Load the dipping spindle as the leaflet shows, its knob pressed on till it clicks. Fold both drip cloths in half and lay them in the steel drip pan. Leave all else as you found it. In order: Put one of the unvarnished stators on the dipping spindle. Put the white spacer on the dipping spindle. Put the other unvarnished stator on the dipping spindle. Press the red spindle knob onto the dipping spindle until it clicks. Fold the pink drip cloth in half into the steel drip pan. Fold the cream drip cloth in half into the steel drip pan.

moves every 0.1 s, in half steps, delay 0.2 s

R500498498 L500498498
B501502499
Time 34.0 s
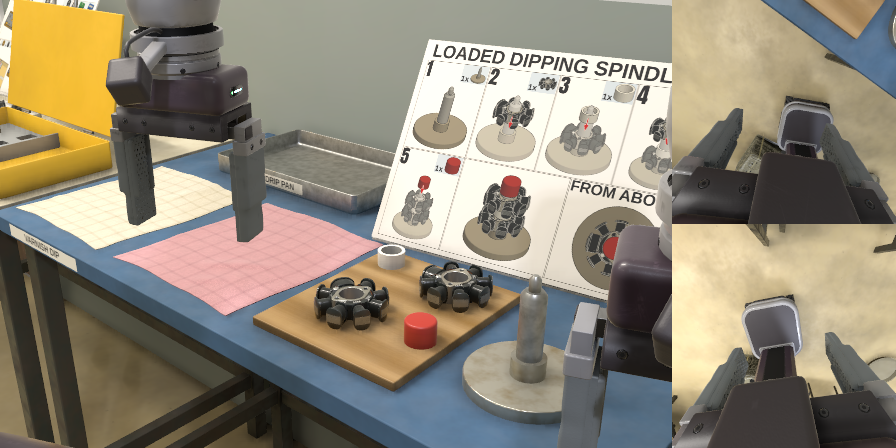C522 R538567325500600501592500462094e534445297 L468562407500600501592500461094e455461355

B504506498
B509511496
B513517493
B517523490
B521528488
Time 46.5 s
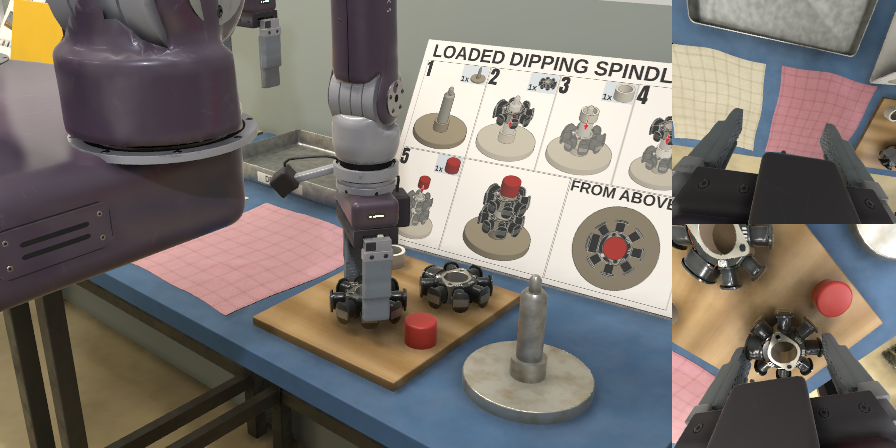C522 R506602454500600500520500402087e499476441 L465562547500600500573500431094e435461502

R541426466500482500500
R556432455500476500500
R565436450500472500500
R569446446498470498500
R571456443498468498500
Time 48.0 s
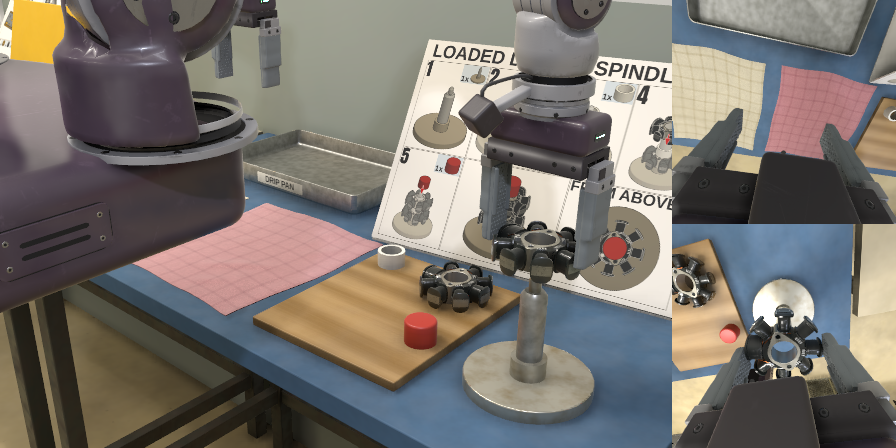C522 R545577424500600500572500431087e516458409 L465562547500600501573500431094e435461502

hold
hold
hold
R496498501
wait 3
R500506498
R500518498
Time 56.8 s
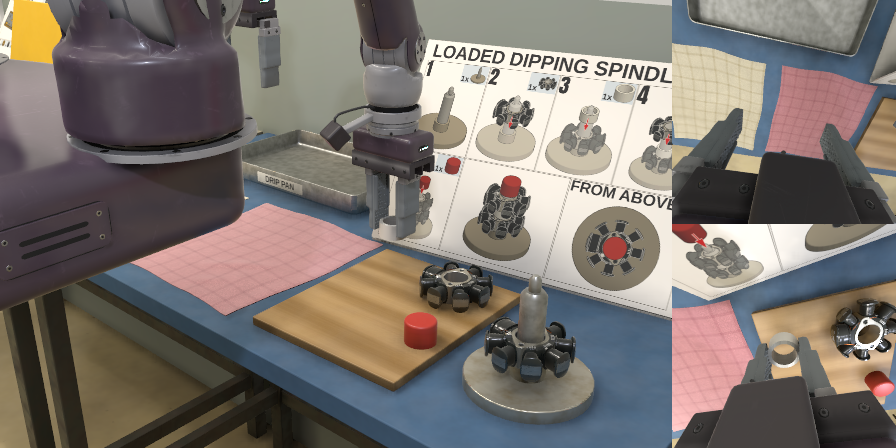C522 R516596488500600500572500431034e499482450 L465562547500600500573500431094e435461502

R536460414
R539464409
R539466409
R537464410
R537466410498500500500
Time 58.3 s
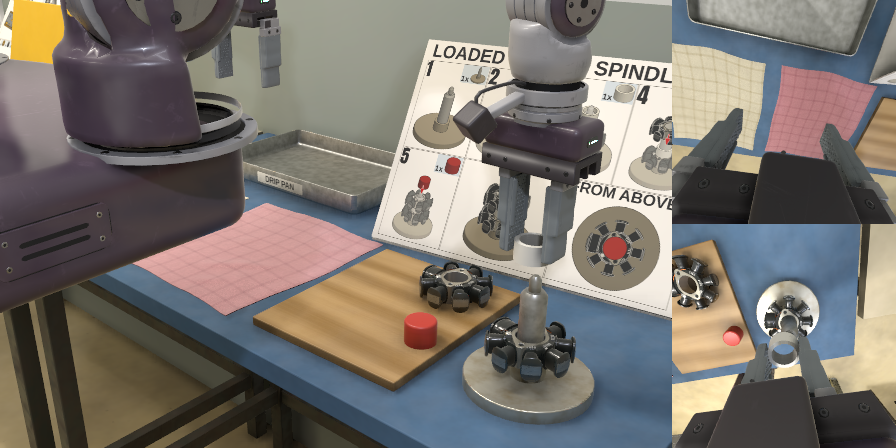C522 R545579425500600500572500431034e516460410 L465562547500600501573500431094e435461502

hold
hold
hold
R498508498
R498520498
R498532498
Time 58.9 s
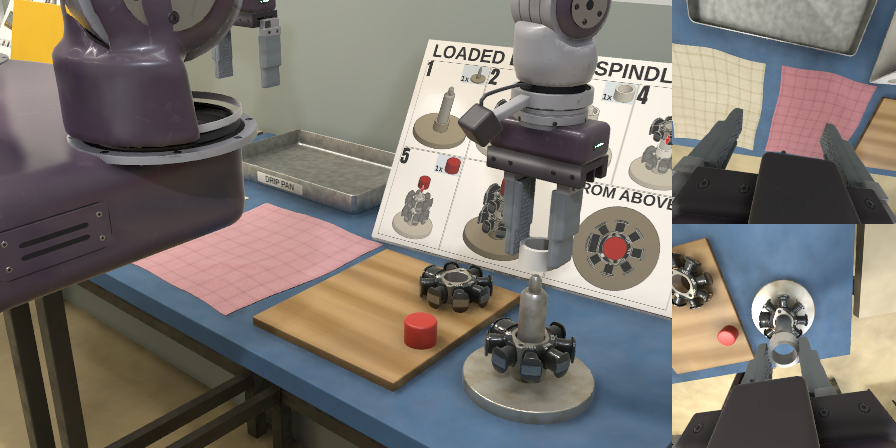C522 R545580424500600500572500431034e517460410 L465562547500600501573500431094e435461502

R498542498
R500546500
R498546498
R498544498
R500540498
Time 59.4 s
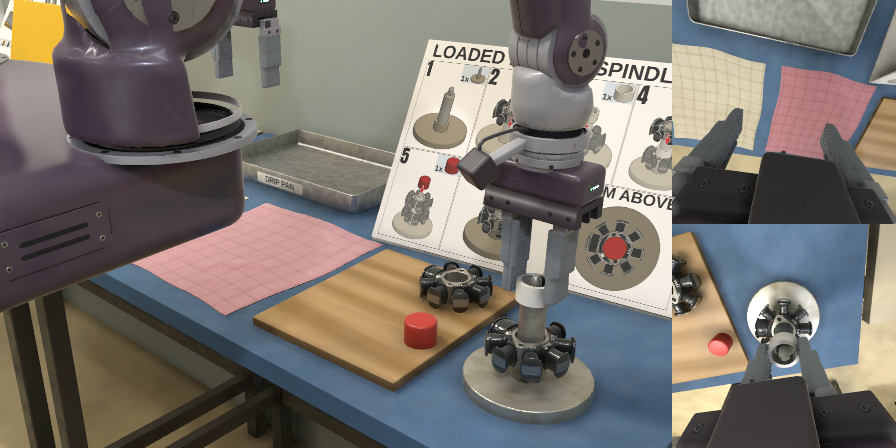C522 R545590424499600499572500431034e521467412 L465562547500600501573500431094e435461502

R498528500
R498514500
hold
R498500498
hold
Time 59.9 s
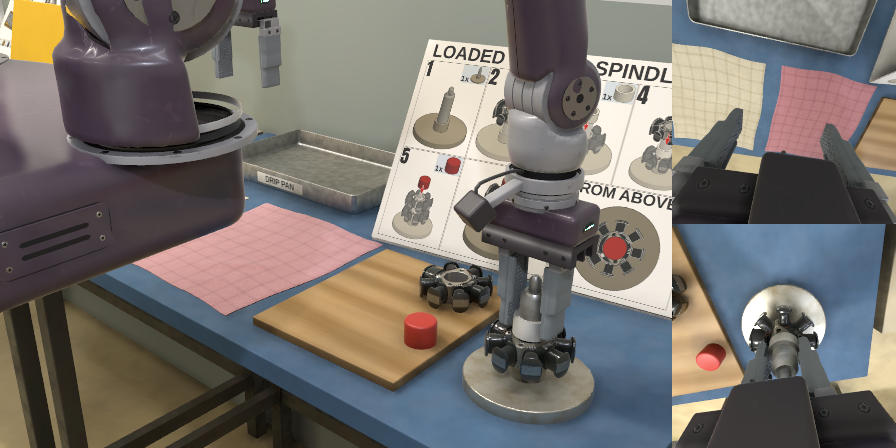C522 R545598424500600500572500431034e525475414 L465562547500600501573500431094e435461502

hold
R500498498502500500522
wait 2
R498498500
R498496500
R498486500
R498472498
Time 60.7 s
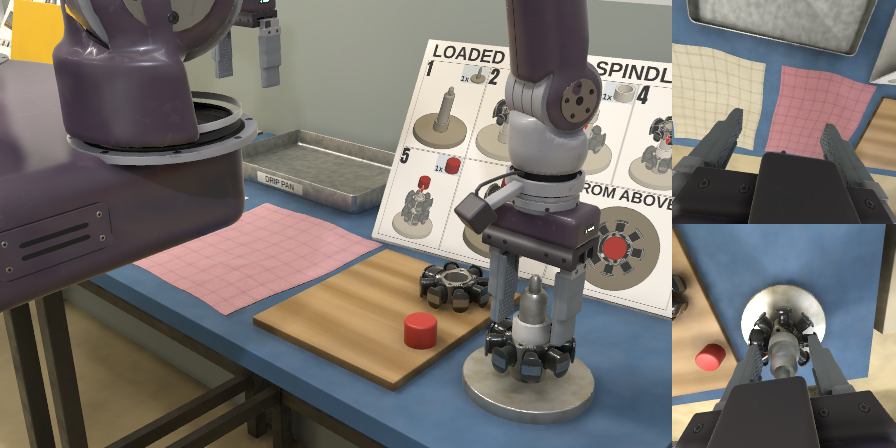C522 R545598424500600500572500431056e525475413 L465562547500600501573500431094e435461502

R498448498
R498428500498500500503
R496420511
R490428526500500500512
R482458555
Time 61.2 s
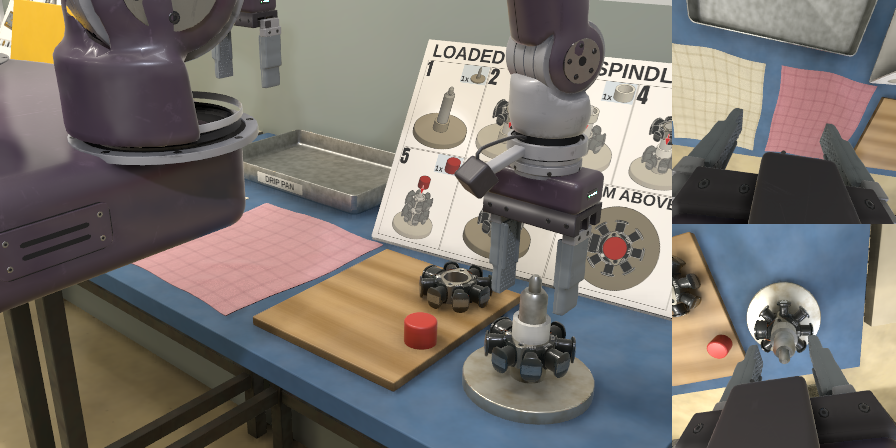C522 R545586425500600500572500431059e518463411 L465562547500600501573500431094e435461502

R474488583500500502509
R471506595
R471516595500500500508
R471528591
R470536587502500500506
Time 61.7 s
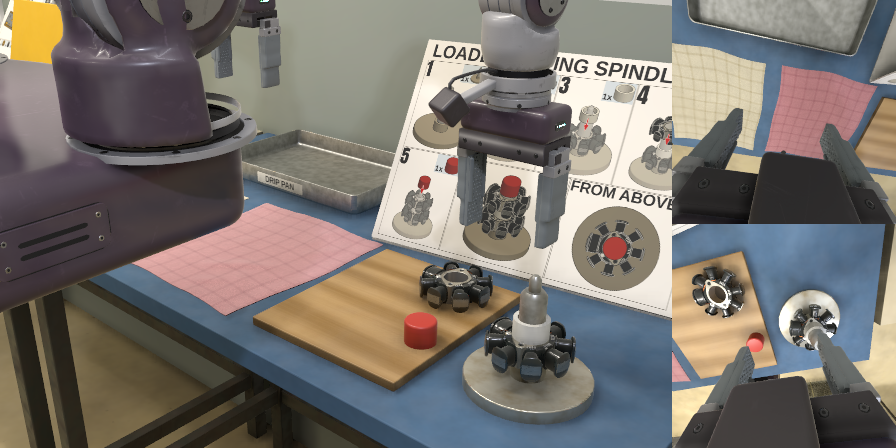C522 R539580444500600500572500431085e512463423 L465562547500600501573500431094e435461502

R473540581
R476538572502500502503
R483528551
R490516530
R494506515
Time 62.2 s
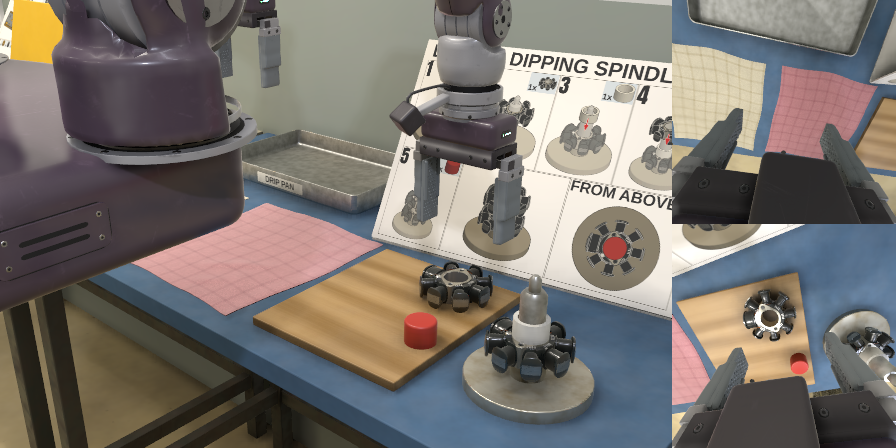C522 R532589465500600499572500431094e509473437 L465562547500600501573500431094e435461502

hold
hold
R500500498
hold
hold
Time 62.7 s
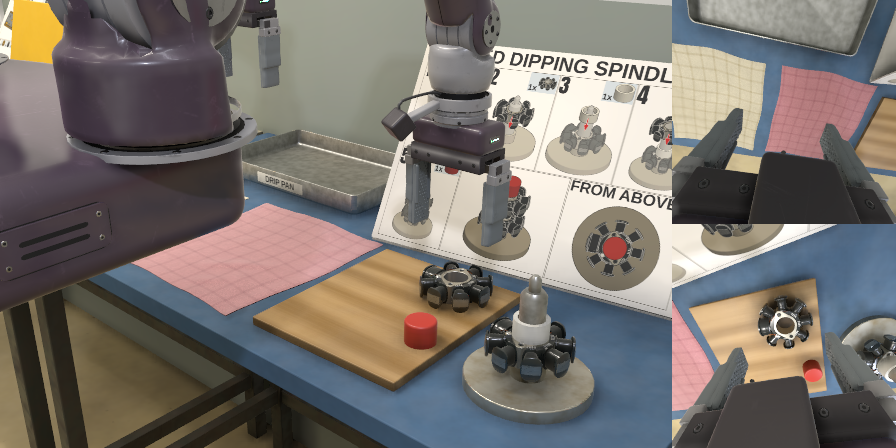C522 R531591468500600500572500431094e509474438 L465562547500600501573500431094e435461502

R500512498
R502528498
R504544497
R501552496
R502548498
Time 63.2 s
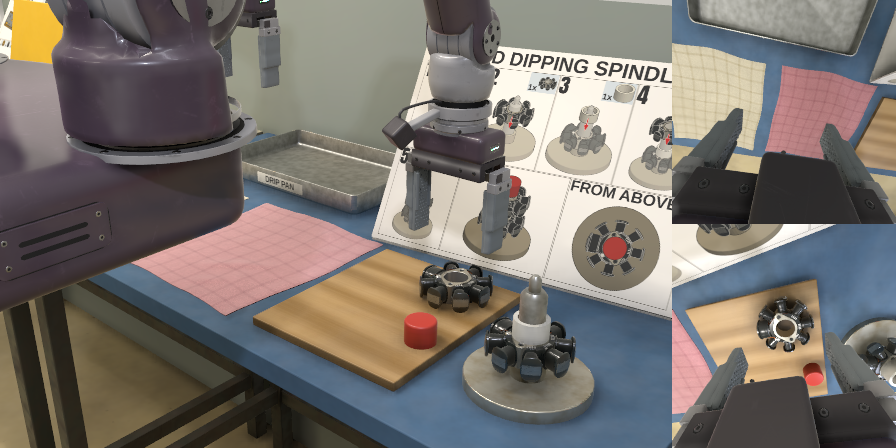C522 R532595468500600500572500431094e511479439 L465562547500600501573500431094e435461502

R500536498
R498524498
R498518498
R500514498
R500512498
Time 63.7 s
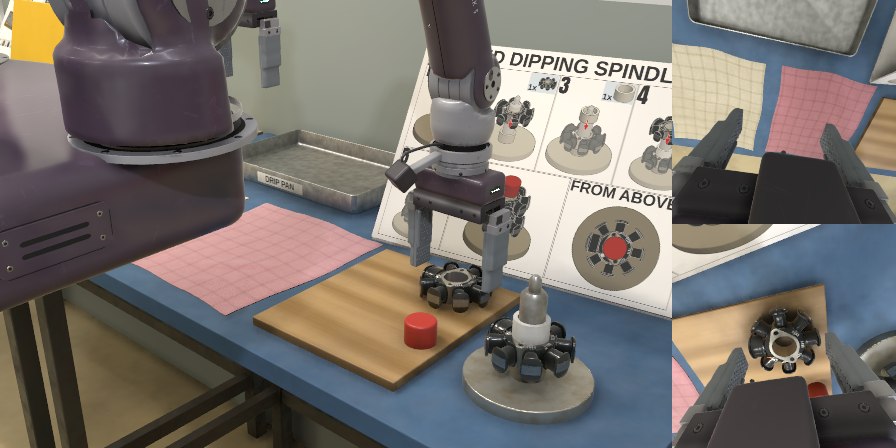C522 R532606468499600500572500431094e513487442 L465562547500600501573500431094e435461502

hold
hold
R500498498500500500460
R500498498500500500460
R498498498502500498460
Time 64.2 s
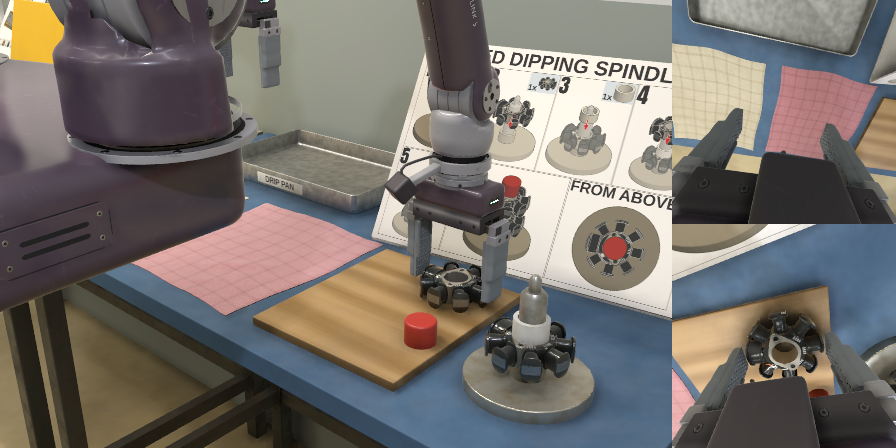C522 R532608468500600500572500431094e513489442 L465562547500600500573500431094e435461502

R498498498500500498490
R500500498500500500490
R500500498500500500490
hold
hold
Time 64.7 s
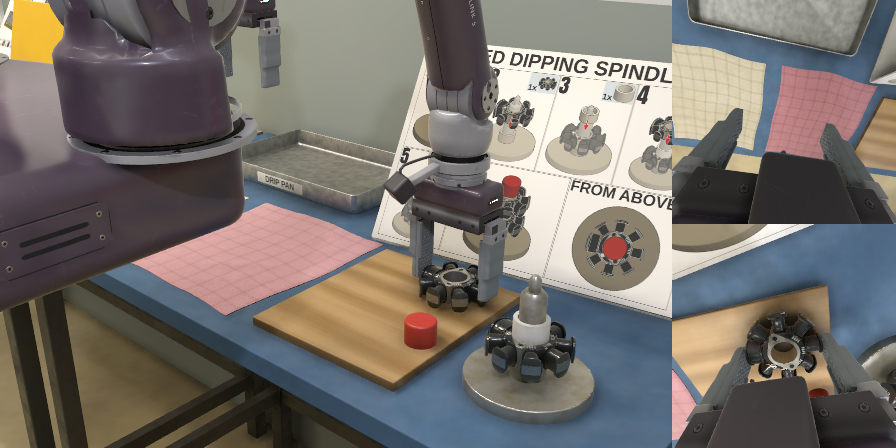C522 R532608468500600500572500431086e513489442 L465562547500600500573500431094e435461502

hold
hold
R500486498
R500470498
R500444498
R501424492
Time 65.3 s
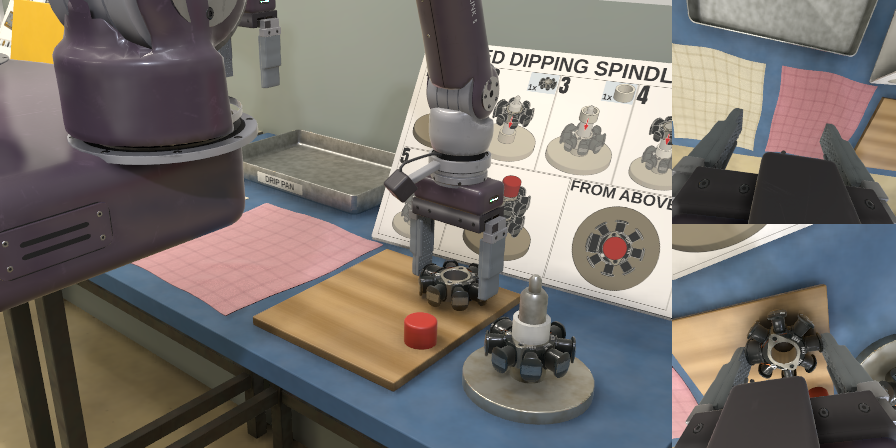C522 R532606468500600500572500431086e512486441 L465562547500600500573500431094e435461502

R506418475
R512420458
R516426443
R518430431
R521442422
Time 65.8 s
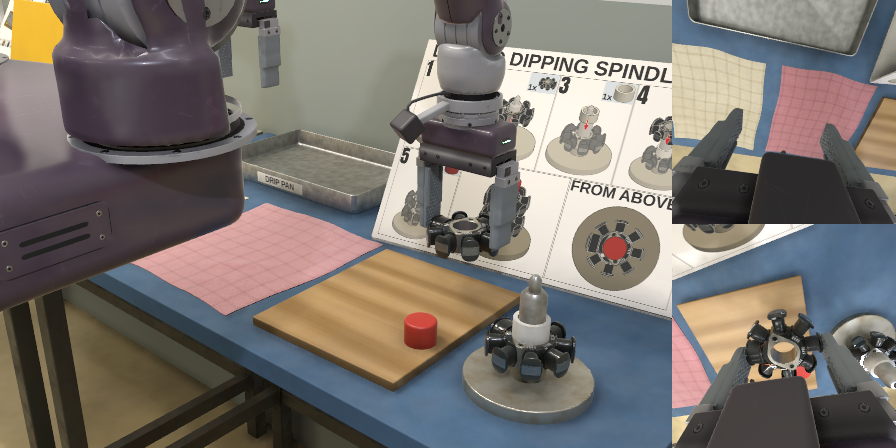C522 R535586460500600500572500431086e510469432 L465562547500600500573500431094e435461502

R522456418
R526476411
R525490407
R524498412
R521498422
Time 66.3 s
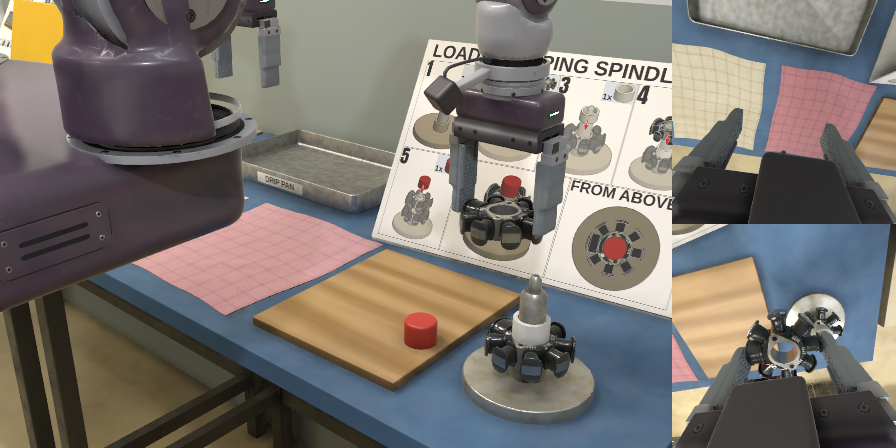C522 R542577437500600500572500431086e513459416 L465562547500600500573500431094e435461502

R514498445
R507498467500500500500
R504498483
hold
hold
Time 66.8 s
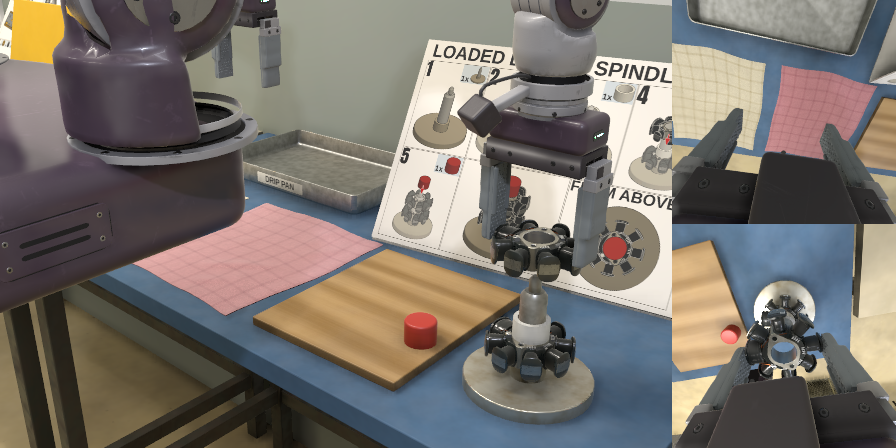C522 R546577424500600500572500431086e516458409 L465562547500600501573500431094e435461502

hold
hold
hold
R496496501
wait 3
R500508498
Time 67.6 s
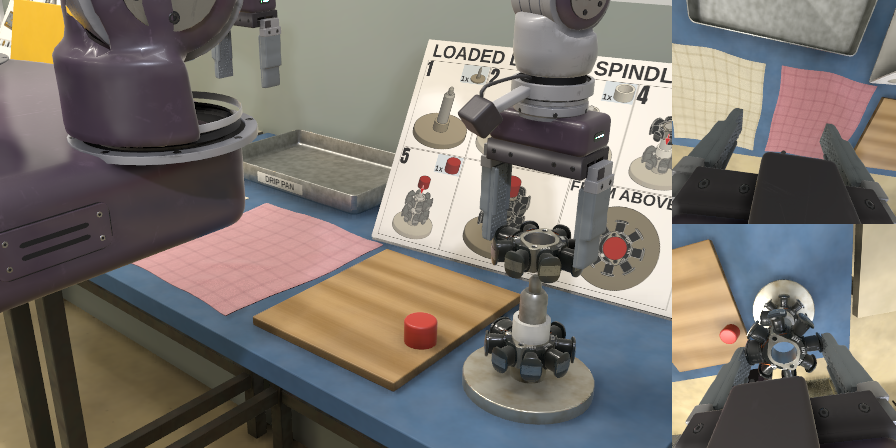C522 R545577425500600500572500431086e515458409 L465562547500600501573500431094e435461502

R500520498
R498534500
R498542500
R498544498
R498540498
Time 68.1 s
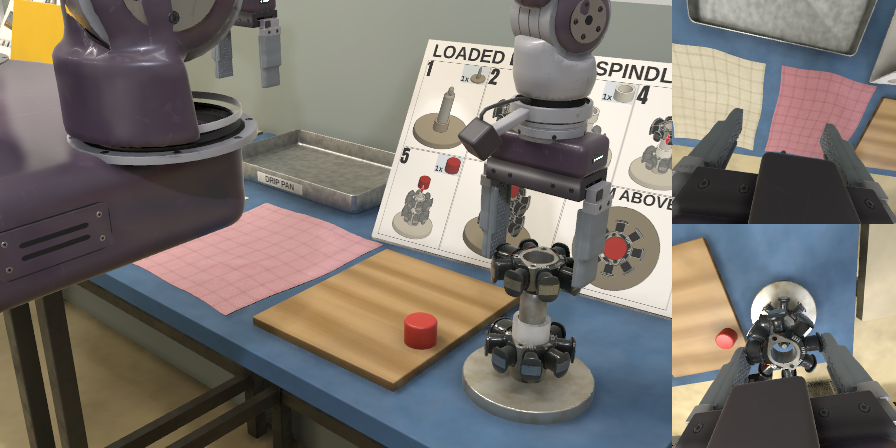C522 R545583425500600500572500431086e518462410 L465562547500600501573500431094e435461502

R500530500
R500514500
hold
hold
hold
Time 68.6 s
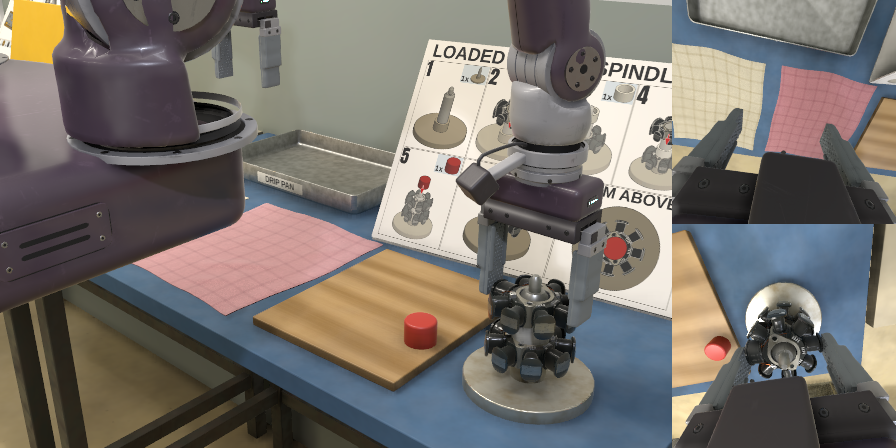C522 R545592424500600500572500431086e523470412 L465562547500600501573500431094e435461502

R500498500500500500510
hold
R498498500
hold
R498488498
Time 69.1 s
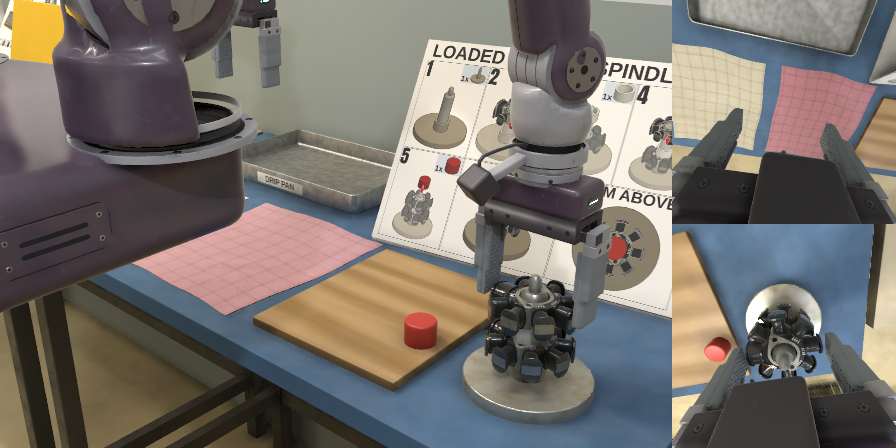C522 R546592425500600500572500431094e523470412 L465562547500600501573500431094e435461502

R498472498
R494452501500500500497
R487434506
R466440519500500500487
R441472537
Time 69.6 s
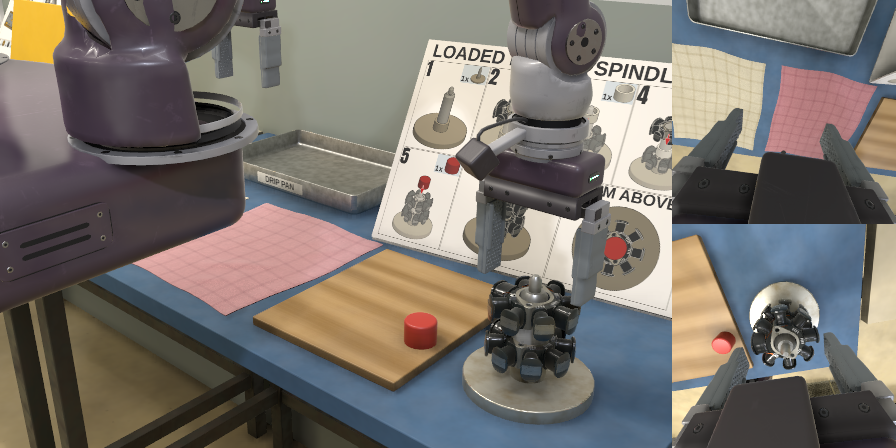C522 R545583425500600500572500431091e518462411 L465562547500600500573500431094e435461502

R426506549500500500489
R422530550
R430544545500500502492
R437552537
R450546530502500502497
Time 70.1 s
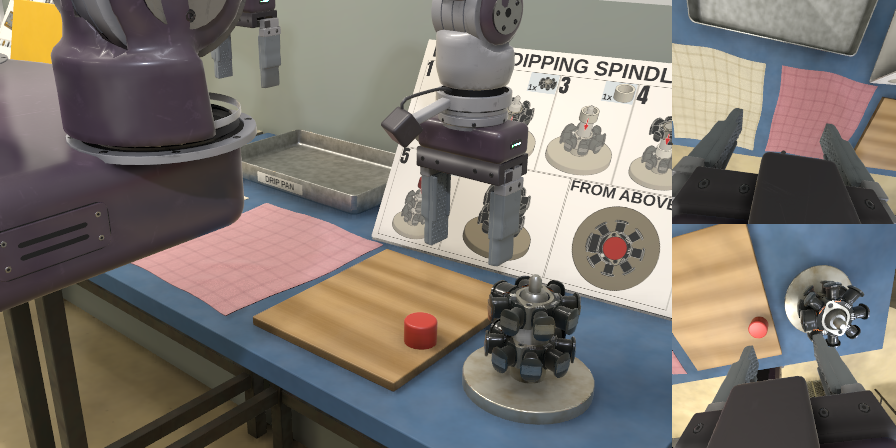C522 R527585437500600499572499431059e509462421 L465562547500600500573500431094e435461502

R466532519
R481516509
hold
R496500501
hold
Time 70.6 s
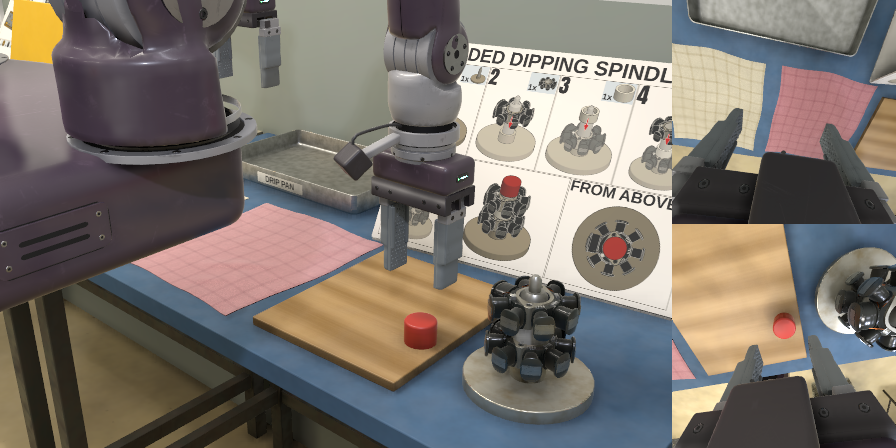C522 R519592442500600500572500430056e507467428 L465562547500600501573500431094e435461502

hold
R500516498
R502534498
R502548498
R501554496
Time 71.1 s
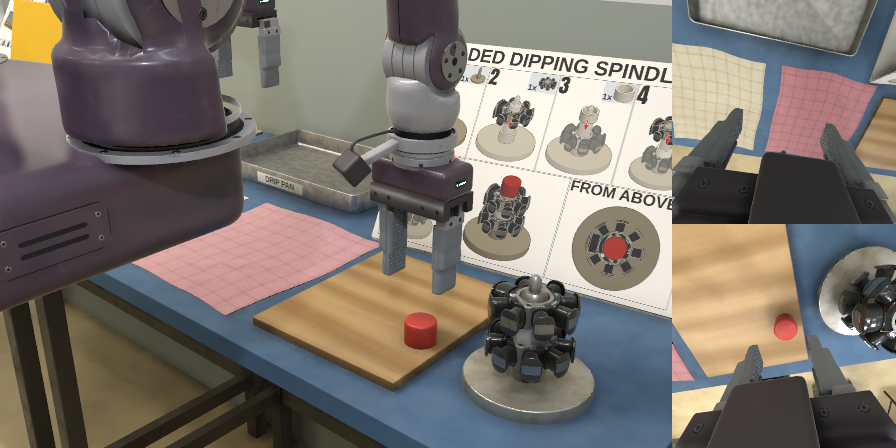C522 R519596442500600500572500431056e509471429 L465562547500600501573500431094e435461502

R499544496
R498528498
R498520498
R498518498
R500514500e498518500 Le500502502
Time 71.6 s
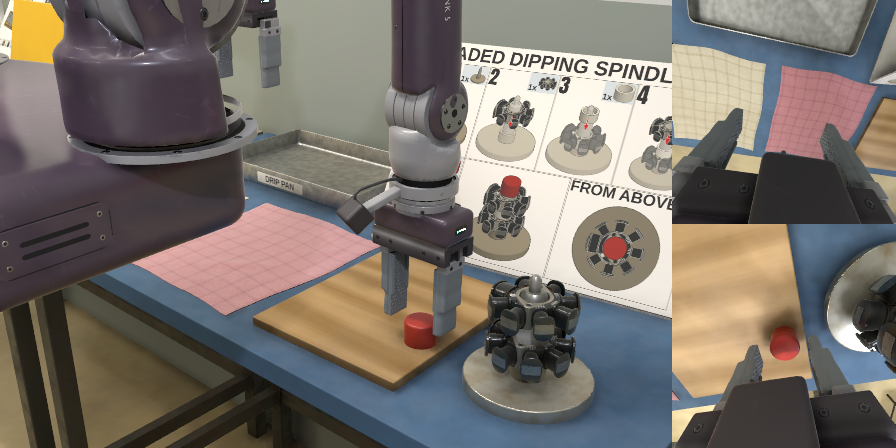C522 R519607442500600500572500431056e512481432 L465562547500600501573500431094e435461502

R500512498e498516498
R500506498e500510500
Re500504502
hold
R498500498500500500460
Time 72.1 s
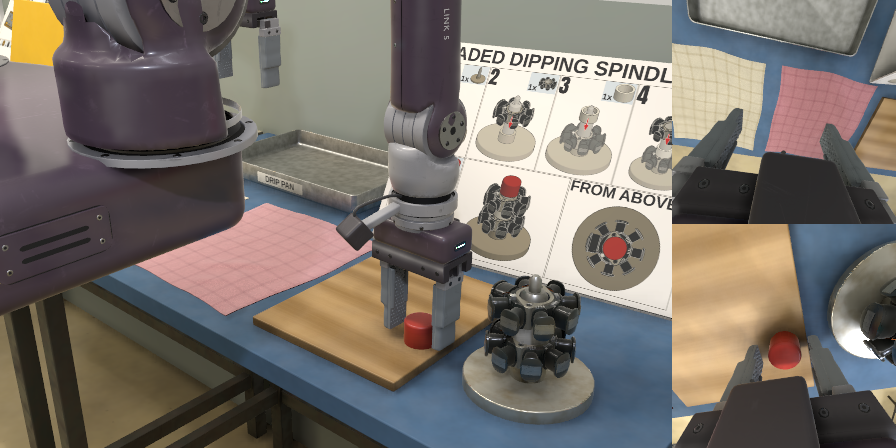C522 R520610442500600500572500431056e512484432 L465562547500600501573500431094e435461502

R500500498500500500460
R500498498500500500460
R500498498500500500490
R498498500500500500490
R498498500500500500490
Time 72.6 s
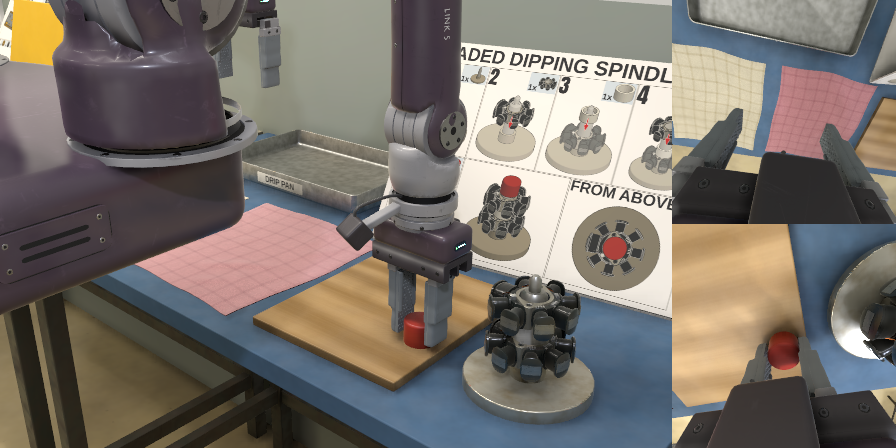C522 R520610442500600500572500431035e512484432 L465562547500600500573500431094e435461502

R500498498
hold
hold
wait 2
R500486498
R501470496
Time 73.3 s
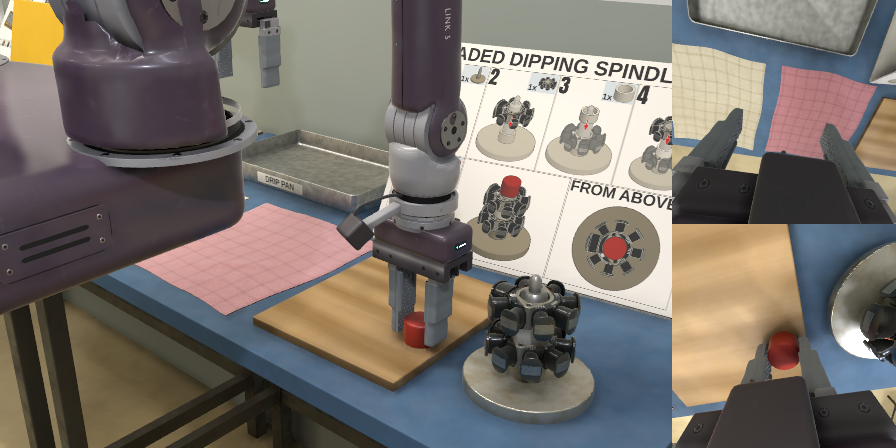C522 R520610442500600500572500431035e512484432 L465562547500600500573500431094e435461502

R505448493
R509426493
R511410490
R512402488
R520410483
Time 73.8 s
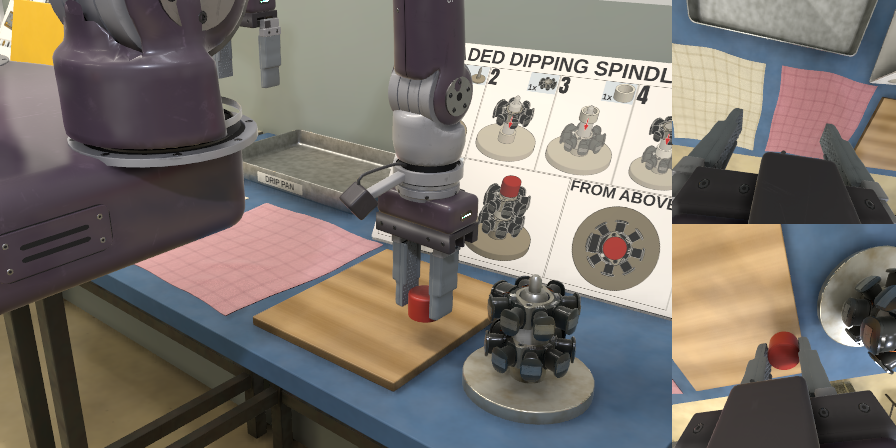C522 R521597441500600501572500431035e509469426 L465562547500600500573500431094e435461502

R533428475
R553458462
R570482451
R575496449
R569500449
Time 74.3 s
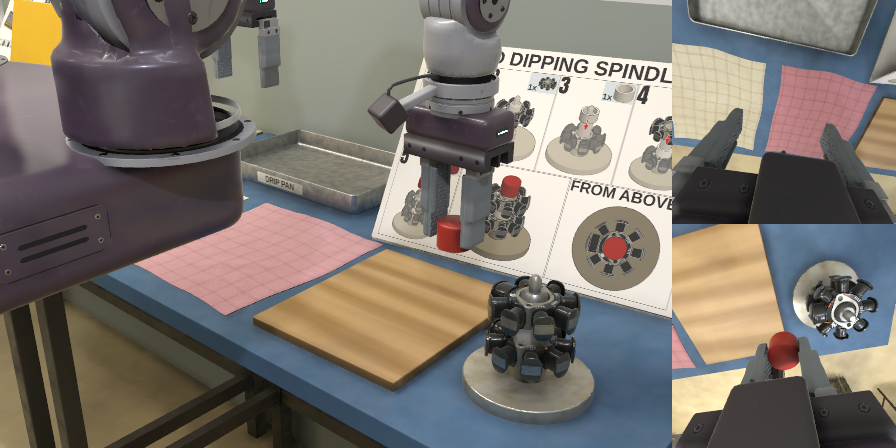C522 R531578434499600501572501431035e509458414 L465562547500600500573500431094e435461502

R551500462
R531500475
R512500488
R503500495500500498500
R500498500
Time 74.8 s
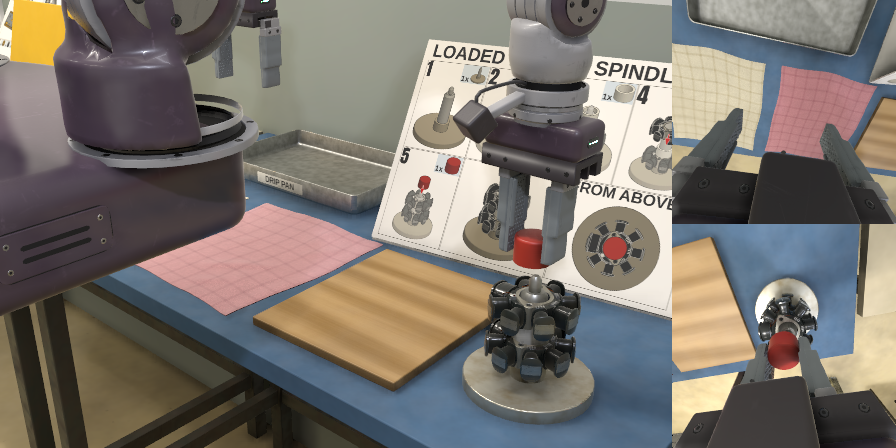C522 R545579425499600500572501431035e516460409 L465562547500600501573500431094e435461502

hold
hold
hold
R498508498
R498520498
R498526498
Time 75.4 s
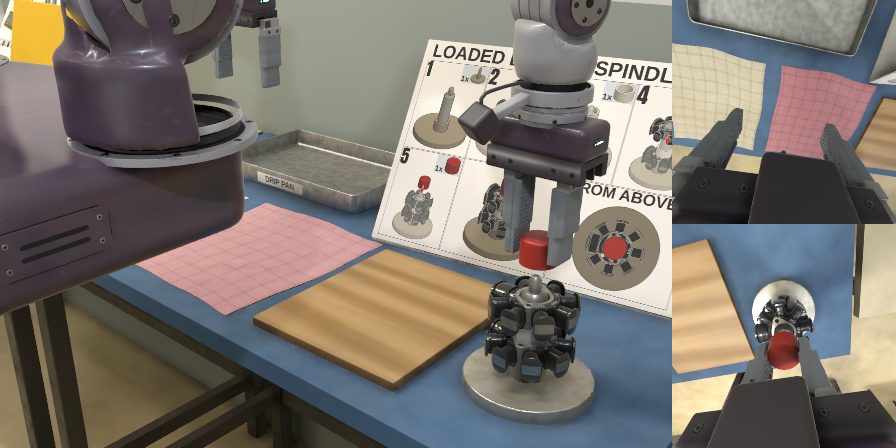C522 R545579425500600500572500431035e516461409 L465562547500600501573500431094e435461502

R498526498
R498520498
R500516500
R500510500
R500510500
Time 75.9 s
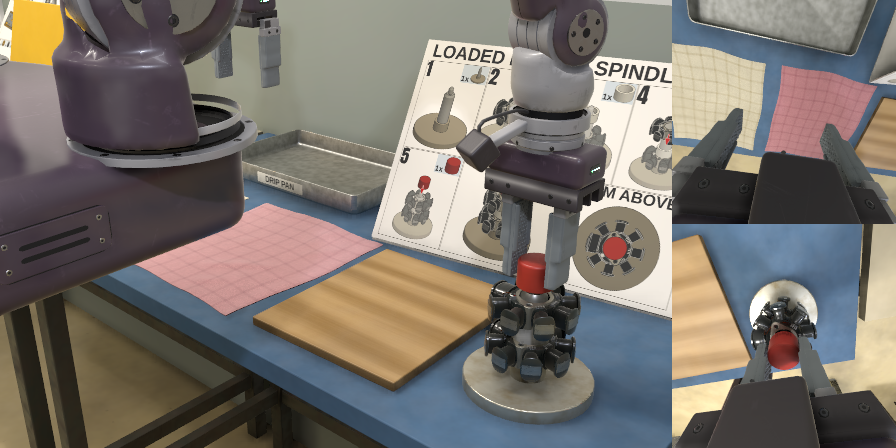C522 R545585424500600500572500431035e519465410 L465562547500600501573500431094e435461502

R500514500
R500518500
hold
hold
R500512502
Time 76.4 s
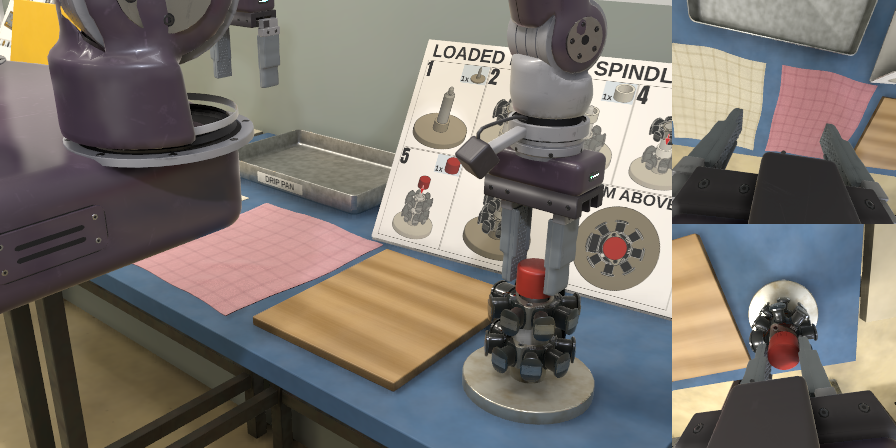C522 R545586424500600500572500431035e519466411 L465562547500600501573500431094e435461503

R500506502
R500500502
R500494502
hold
hold
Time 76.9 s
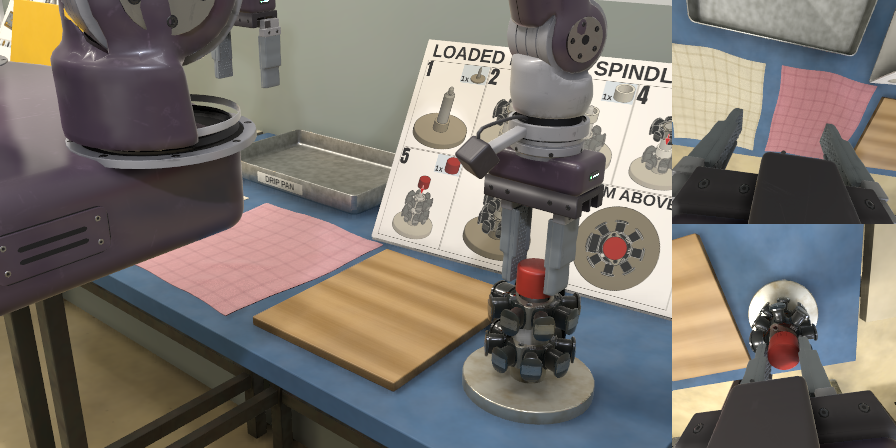C522 R545586424500600500572500431035e519465411 L465562547500600501573500431094e435461502

hold
hold
R498498500
hold
R498498500500500500500
hold
R498498498
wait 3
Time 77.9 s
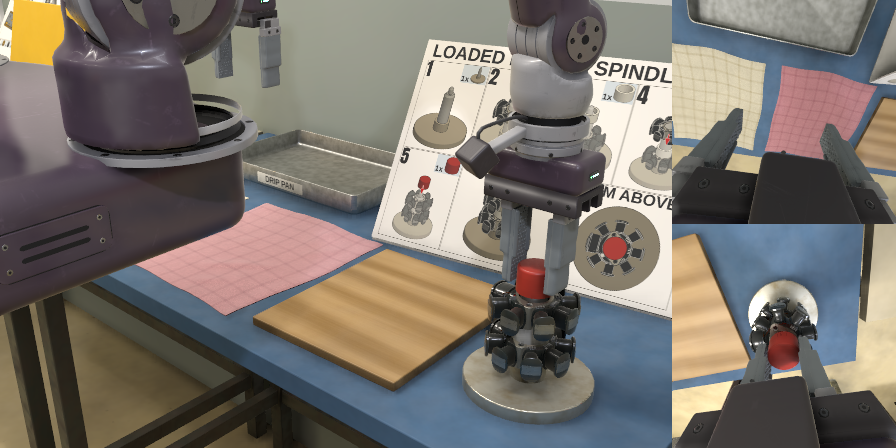C522 R545586424500600500572500431035e519465411 L465562547500600501573500431094e435461502

R498498498500500500521
hold
hold
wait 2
R500486500 L499500492
R500466502 L501500482
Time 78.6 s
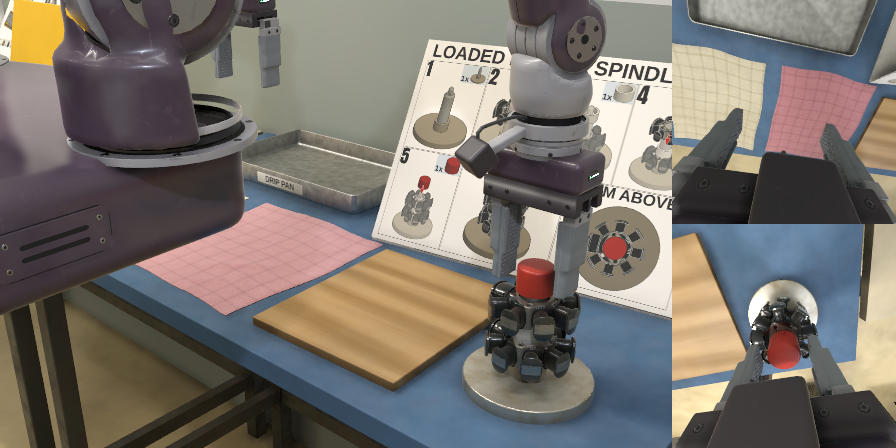C522 R545586424500600500572500431056e519465410 L465562547500600501573500431094e435461502

R496444503502504500500 L504500461500504500500
R490428499500510500503 L507502440500510500495
R480440501500526500500 L509506420500526500500
R466468505500548500500 L512508403500548500490
R456490506500562500500 L515508393498562500500
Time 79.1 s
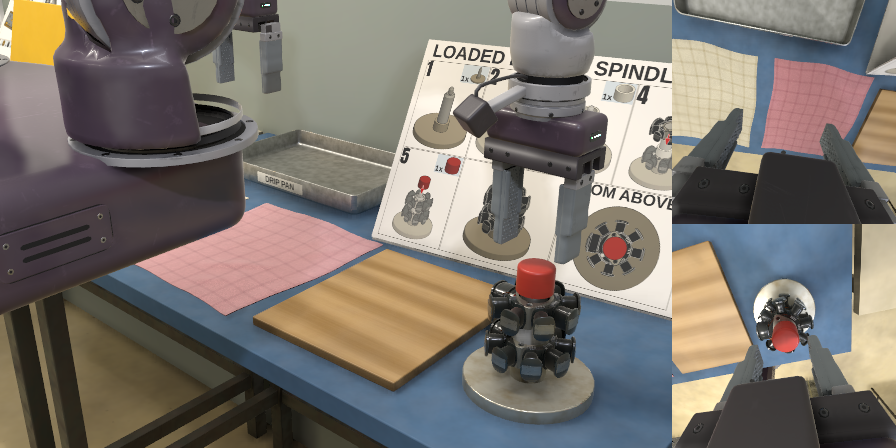C522 R544575425500600500570500428058e513457408 L466563539500600501570501429094e436458498

R452496507500564502500 L514508391498566500495
R451496507500566502500 L514508389498566500500
R451496507500566500503 L514508389498568500496
R450498505500566500500 L514508387498568498500
R451498507500566500503 L514508389498568498495
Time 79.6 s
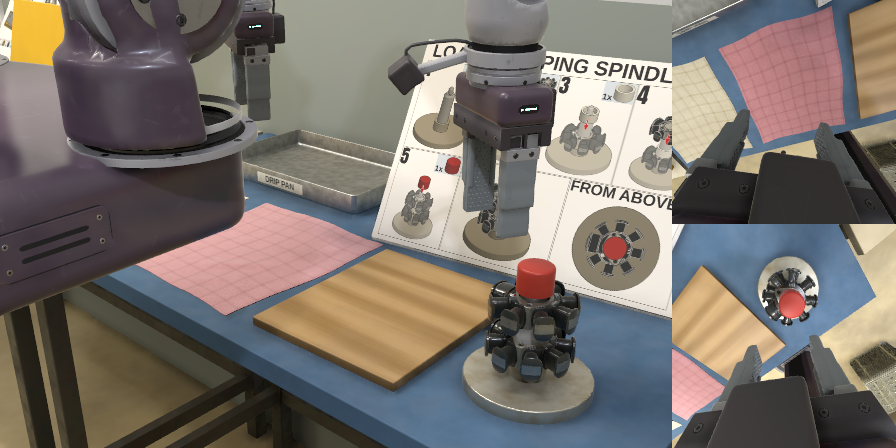C522 R532571427500600500516500401059e503451409 L471566508499600501517501402075e441451481

R452496507500566500500 L516508389498568500500
R452496507500566500500 L516508389498566500496
R452498507502564502500 L515508395498564500500
R456498506502558502500 L512508405496558501500
R466496505500544500500 L509506424496546499500
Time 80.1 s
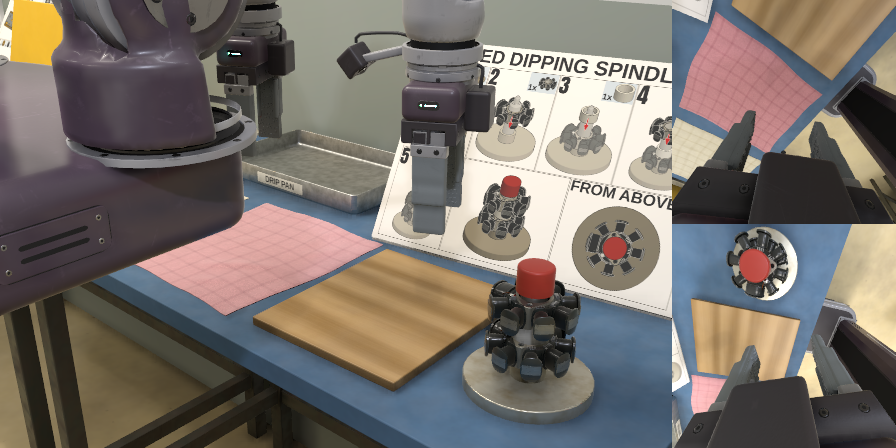C522 R521570428501600499461500408063e498449410 L476568481500600501462501408066e445450468

R478496503500528500500 L507504450498530498500
R486498502500516500500 L504500473498516500500
L501500490
hold
hold
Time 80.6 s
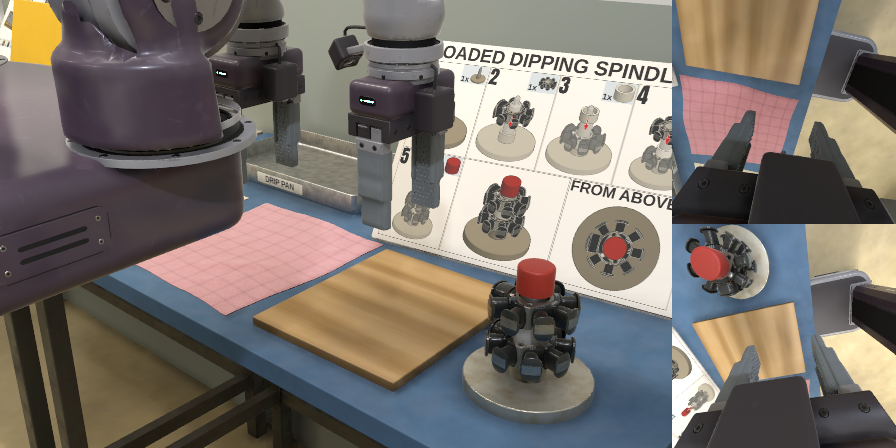C522 R513570429501600500431500428063e494448411 L478570463499600500431500428066e448450458

L498498500500500498500
hold
B500501500
B503507500
B508517500
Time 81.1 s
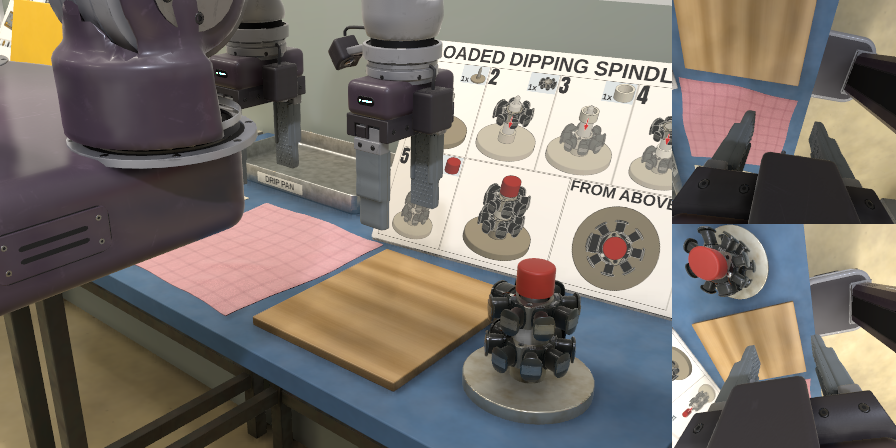C522 R513570429500600500431500428063e494448411 L478570463500600500431500428066e448450459

R497498505500500500500 B512528499
L495500509 B516537499
B520546499
B523553498
B525557498
